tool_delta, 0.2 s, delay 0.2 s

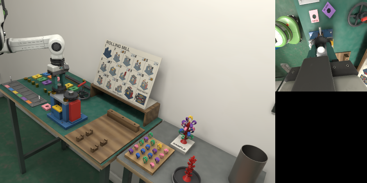R -364 556 1059, 0 100 1, 57 -1 82, 36. Base. Camera 741, 6 46 89, 99 -12 0

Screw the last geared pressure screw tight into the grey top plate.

R500499500500500485464 B500500500
